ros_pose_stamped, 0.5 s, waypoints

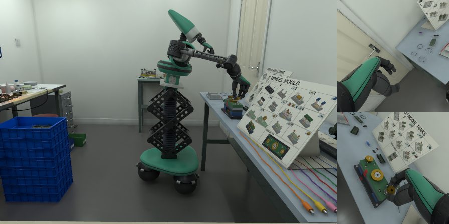R 334 -614 924, -2 4 -100, 87 50 0, 20, tips 15 28 125, 23 62 126, 6 64 125, -10 43 56, -22 42 51. L 335 347 1124, 1 0 -100, -96 26 -1, 36, tips 15 -21 124, 24 -72 125, 6 -73 126, -10 -40 66, -21 -39 60. Base. Camera -78 -1841 1164, 2 97 -26, 100 -1 2
right_pose: {position: {x: 0.3335, y: -0.6138, z: 0.9237}, orientation: {x: -0.499, y: -0.866, z: -0.011, w: 0.018}}
right_gripper: {position: 0.0197}
right_thumb: {thumb_x: 0.0154, thumb_y: 0.0284, thumb_z: 0.1248}
right_index: {index_x: 0.0235, index_y: 0.0624, index_z: 0.1257}
right_middle: {middle_x: 0.0061, middle_y: 0.0638, middle_z: 0.1251}
right_ring: {ring_x: -0.0102, ring_y: 0.0430, ring_z: 0.0560}
right_little: {little_x: -0.0219, little_y: 0.0418, little_z: 0.0509}
left_pose: {position: {x: 0.3352, y: 0.3472, z: 1.1242}, orientation: {x: -0.607, y: 0.795, z: -0.004, w: 0.006}}
left_gripper: {position: 0.0363}
left_thumb: {thumb_x: 0.0154, thumb_y: -0.0210, thumb_z: 0.1240}
left_index: {index_x: 0.0238, index_y: -0.0721, index_z: 0.1254}
left_middle: {middle_x: 0.0060, middle_y: -0.0727, middle_z: 0.1255}
left_ring: {ring_x: -0.0102, ring_y: -0.0403, ring_z: 0.0661}
left_little: {little_x: -0.0211, little_y: -0.0387, little_z: 0.0599}
base: {forward: 0.0000, left: 0.0000, turn_left: 0.000}

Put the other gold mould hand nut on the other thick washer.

right_pose: {position: {x: 0.3343, y: -0.6129, z: 0.9206}, orientation: {x: -0.499, y: -0.866, z: -0.010, w: 0.027}}
right_gripper: {position: 0.0051}
right_thumb: {thumb_x: 0.0160, thumb_y: 0.0404, thumb_z: 0.1218}
right_index: {index_x: 0.0222, index_y: 0.0551, index_z: 0.1235}
right_middle: {middle_x: 0.0060, middle_y: 0.0596, middle_z: 0.1234}
right_ring: {ring_x: -0.0105, ring_y: 0.0424, ring_z: 0.0557}
right_little: {little_x: -0.0212, little_y: 0.0410, little_z: 0.0517}
left_pose: {position: {x: 0.3353, y: 0.3474, z: 1.1241}, orientation: {x: -0.607, y: 0.795, z: -0.004, w: 0.006}}
left_gripper: {position: 0.0358}
left_thumb: {thumb_x: 0.0153, thumb_y: -0.0212, thumb_z: 0.1240}
left_index: {index_x: 0.0237, index_y: -0.0723, index_z: 0.1253}
left_middle: {middle_x: 0.0056, middle_y: -0.0720, middle_z: 0.1253}
left_ring: {ring_x: -0.0103, ring_y: -0.0404, ring_z: 0.0653}
left_little: {little_x: -0.0207, little_y: -0.0388, little_z: 0.0600}
